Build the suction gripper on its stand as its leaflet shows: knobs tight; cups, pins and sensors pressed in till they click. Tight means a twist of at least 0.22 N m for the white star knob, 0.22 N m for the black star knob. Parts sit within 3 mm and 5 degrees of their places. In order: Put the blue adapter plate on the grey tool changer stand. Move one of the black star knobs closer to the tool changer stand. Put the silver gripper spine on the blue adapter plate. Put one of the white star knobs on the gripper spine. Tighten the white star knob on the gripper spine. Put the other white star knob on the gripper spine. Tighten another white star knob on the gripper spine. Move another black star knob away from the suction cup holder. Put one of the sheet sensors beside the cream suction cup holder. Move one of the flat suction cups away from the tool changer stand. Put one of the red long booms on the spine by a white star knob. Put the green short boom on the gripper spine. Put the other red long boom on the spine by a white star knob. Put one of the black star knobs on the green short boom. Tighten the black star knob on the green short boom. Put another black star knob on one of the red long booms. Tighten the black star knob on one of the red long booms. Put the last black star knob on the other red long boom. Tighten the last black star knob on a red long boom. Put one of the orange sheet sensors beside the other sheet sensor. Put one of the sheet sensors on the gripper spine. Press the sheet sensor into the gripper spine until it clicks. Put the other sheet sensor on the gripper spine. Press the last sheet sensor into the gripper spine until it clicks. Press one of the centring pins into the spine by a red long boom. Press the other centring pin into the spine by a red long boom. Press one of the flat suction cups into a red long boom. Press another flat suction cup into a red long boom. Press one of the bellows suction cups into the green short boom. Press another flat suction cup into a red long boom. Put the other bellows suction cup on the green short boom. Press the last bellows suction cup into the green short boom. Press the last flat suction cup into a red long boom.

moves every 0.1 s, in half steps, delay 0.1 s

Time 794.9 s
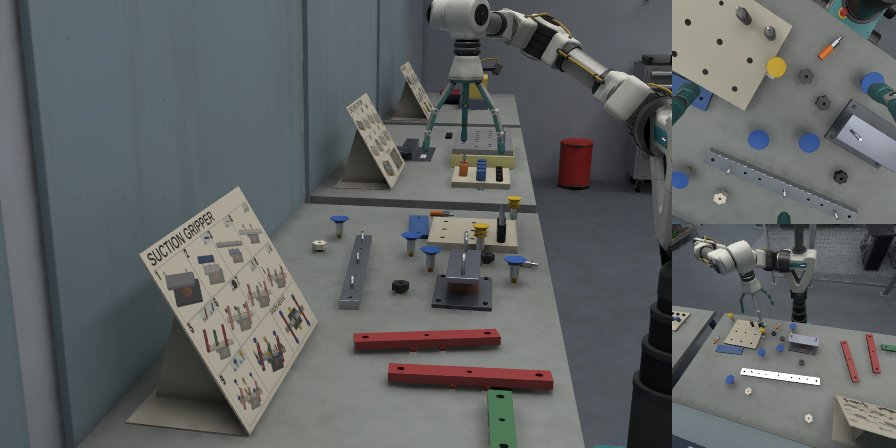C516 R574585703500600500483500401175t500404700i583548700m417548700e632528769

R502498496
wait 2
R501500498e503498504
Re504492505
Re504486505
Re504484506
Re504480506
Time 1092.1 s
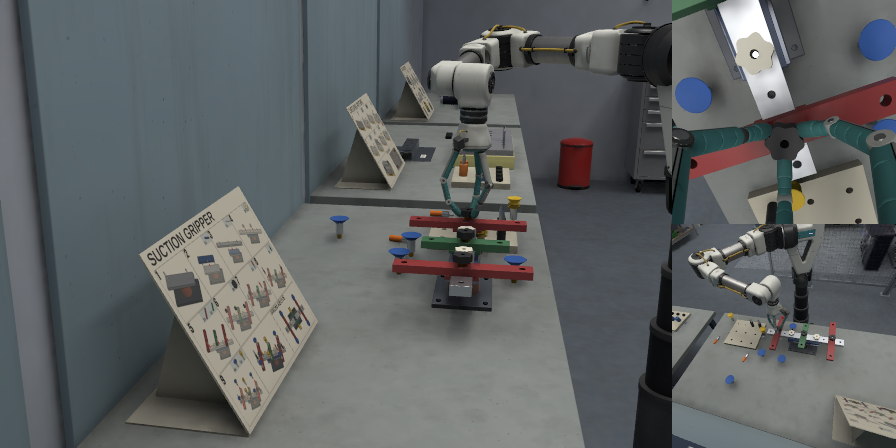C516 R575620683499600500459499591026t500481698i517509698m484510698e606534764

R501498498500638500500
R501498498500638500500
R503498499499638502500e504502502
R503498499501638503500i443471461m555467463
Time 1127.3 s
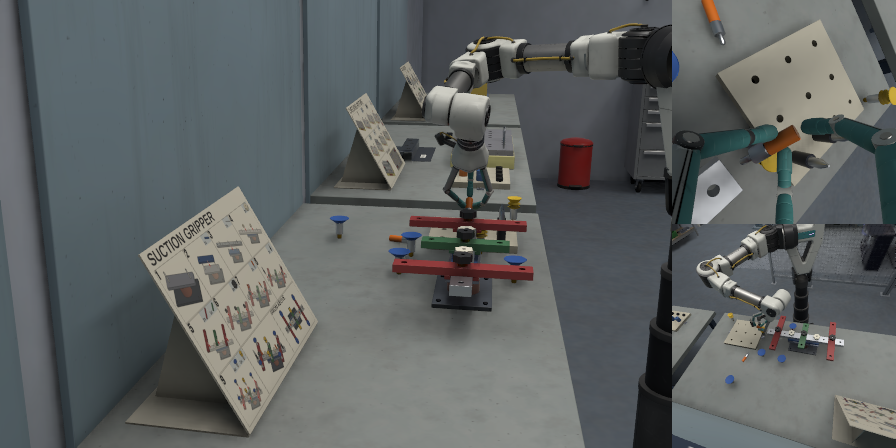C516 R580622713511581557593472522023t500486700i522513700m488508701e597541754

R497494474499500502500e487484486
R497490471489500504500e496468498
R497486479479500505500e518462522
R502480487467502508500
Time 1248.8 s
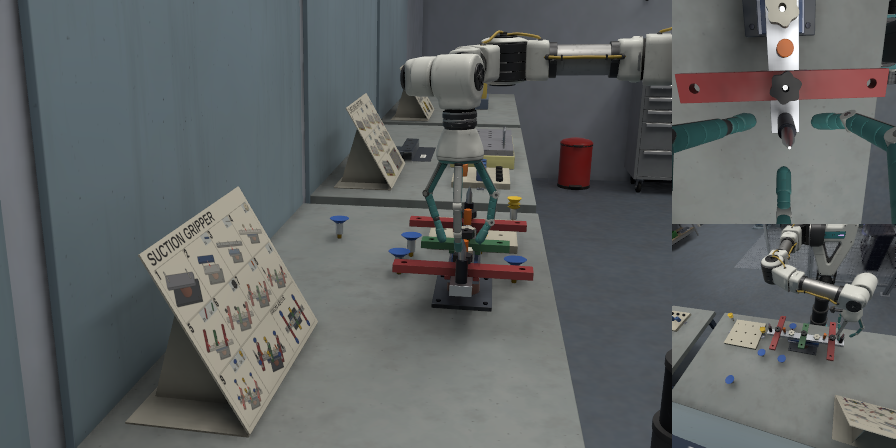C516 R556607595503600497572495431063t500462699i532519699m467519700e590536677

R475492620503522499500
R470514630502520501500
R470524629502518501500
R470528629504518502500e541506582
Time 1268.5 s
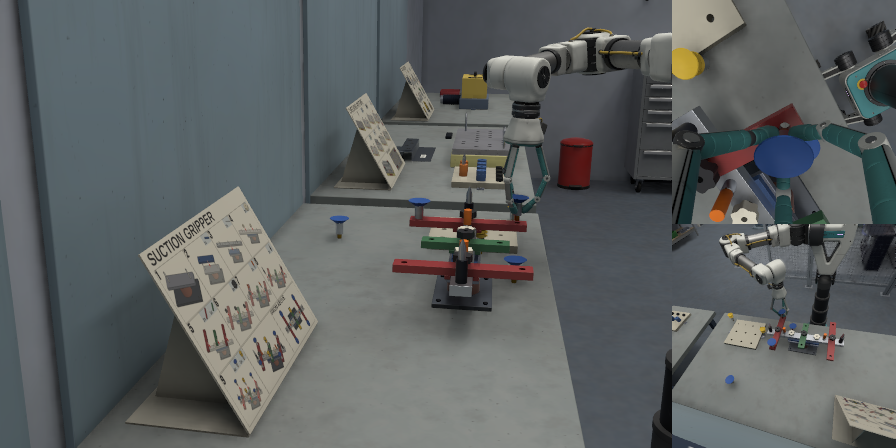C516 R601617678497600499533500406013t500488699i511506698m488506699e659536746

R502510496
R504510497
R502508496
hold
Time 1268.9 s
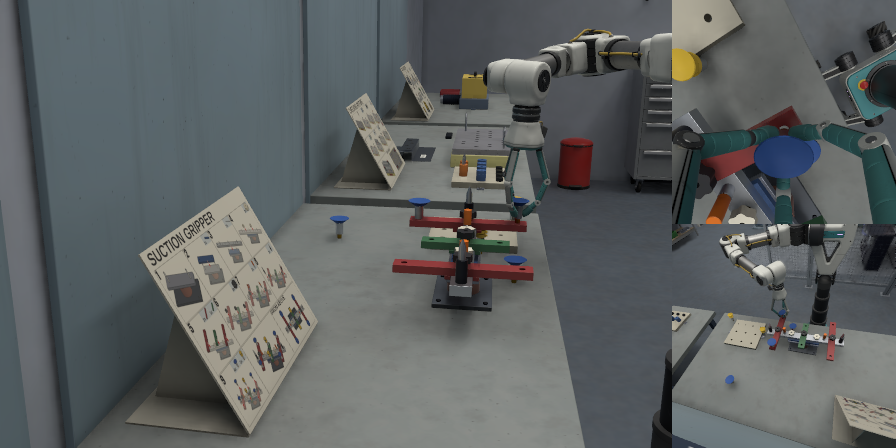C516 R602619678497600499533500406013t500488699i511506698m488506699e659537746

hold
R501498498
hold
hold
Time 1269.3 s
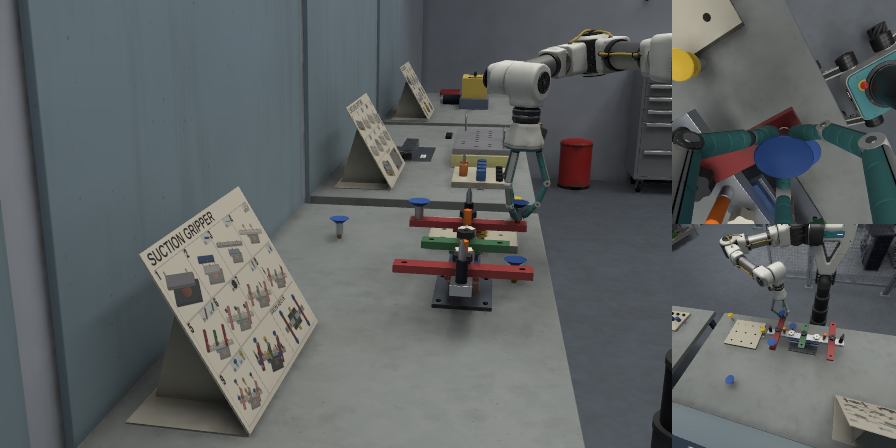C516 R601620678497600499533500406013t500488699i511506698m488506699e659537746

hold
R502506496t500511496i485493494m516491493
R502514496t500516494i480490491m521487490
R502522496t500517494i479489491m522487490
R502522496
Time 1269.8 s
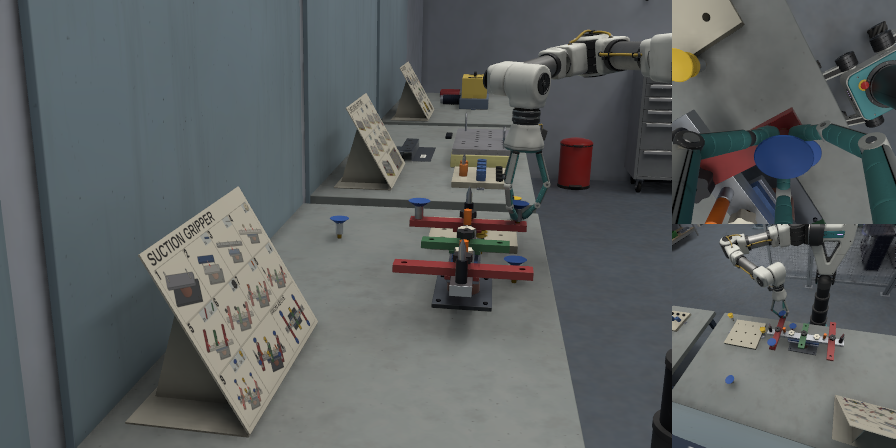C516 R601621678497600499533500406012t500488698i511506698m488506698e659537746

R502526496t500518493i476488490m523486489
R502530496t500521492i473486488m527484487
R501530498t500524490i470483485m530484486
R501528498500500500500t500526489i468483484m531483485
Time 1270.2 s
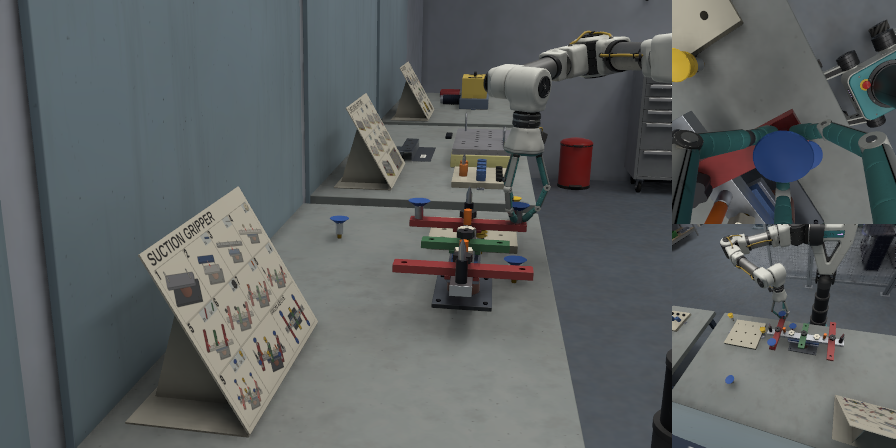C516 R601622678497600499533500406013t500487698i511505698m488505697e659538746

hold
Ri468483485
hold
hold
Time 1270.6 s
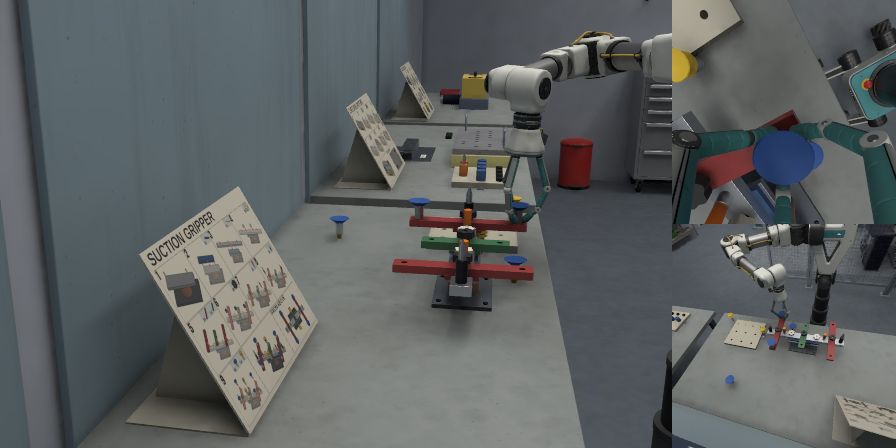C516 R601623678496600499533500406013t500488697i512505697m488506697e659538746

R502512496
R502502496
R502492496
R502486496
R502486496
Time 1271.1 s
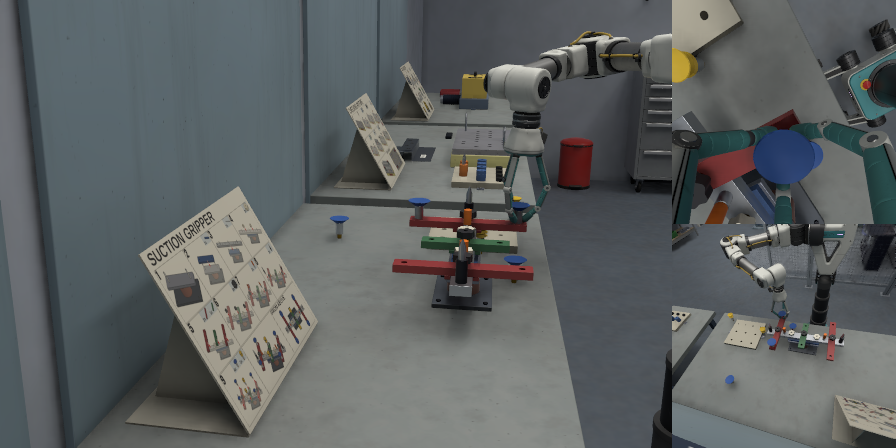C516 R601622678497600499533500406013t500488697i512506698m488506698e659538746

hold
hold
R502488496t500519494i475486489m524486489
R502486496t500506498i491495497m509495497
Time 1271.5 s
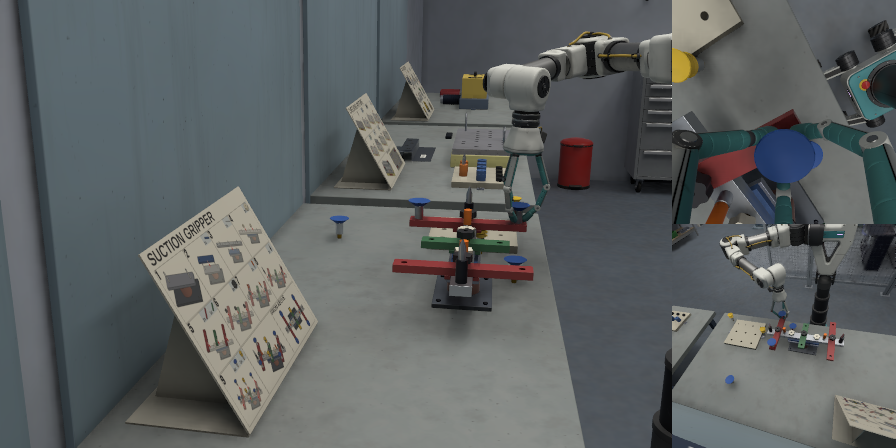C516 R601622678497600499533500406013t500488697i512506698m488506698e659538746

Rt500499500i501500500m499500500
R502486496t500499499
R502488496t500498499i501501499m499501499
R502492496t500498499i501501499m498501499
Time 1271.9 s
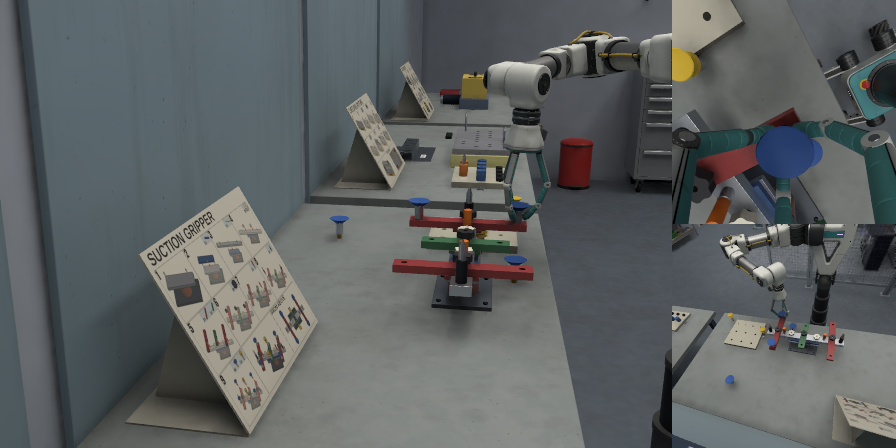C516 R601620678497600499533500406018t500485698i515507699m486507699e659538746

Rt500495500i505504500m495503500
Rt500487501i510507500m490506501
Rt500478502i514509501m486509502
Rt500483502i513508501m487508501
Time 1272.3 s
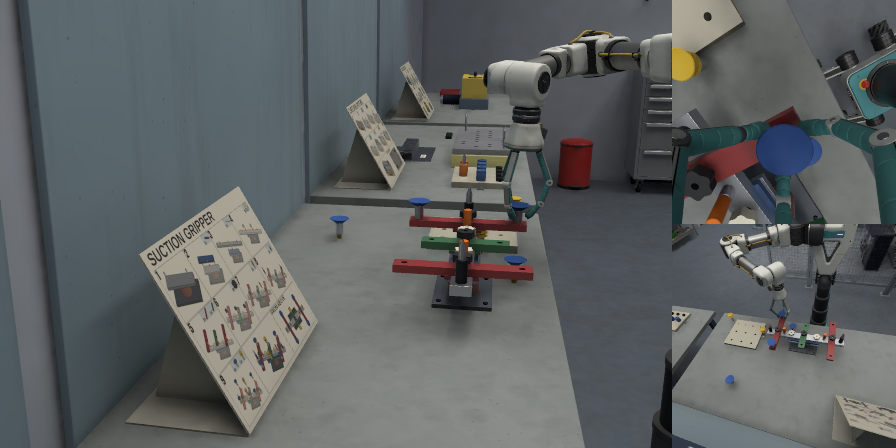C516 R601619678497600499533500406037t500475698i522512699m479511699e659537746

Rt500492500
hold
Rt500501500
Rm499501500
R504500497
hold
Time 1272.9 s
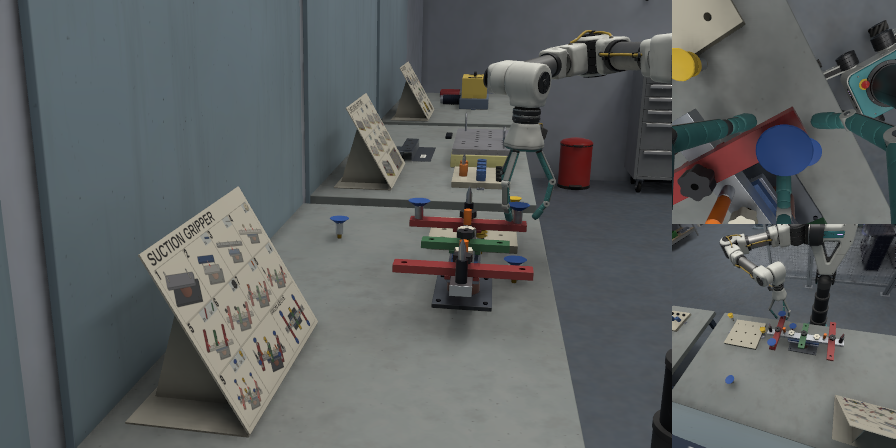C516 R601620678497600499533500406061t500463700i532518700m468518700e659537746

hold
hold
R501468498e510484503
R502440501
R504416518500510500500
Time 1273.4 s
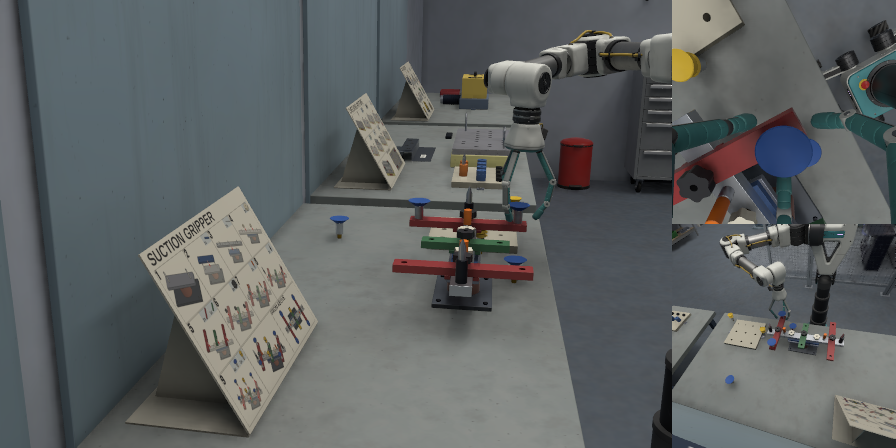C516 R602619678497600499533500406061t500463700i532518700m468519700e660537746

R513416540501518498500
R521444578501526498500
R527480610501530498500
R530510630501530498500
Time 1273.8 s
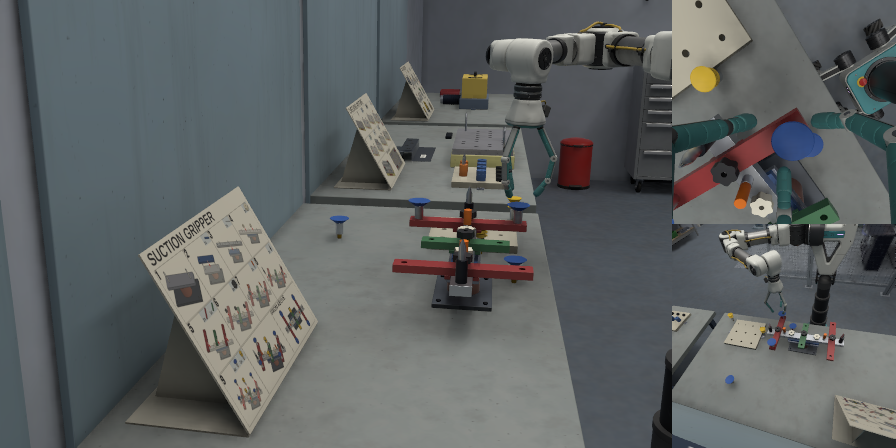C516 R603606684497600499525500403062t500463700i532518700m468519700e667533748

R531526637501530498500
R531530637501528498500
R531532637501528498500
R531532637500528500500
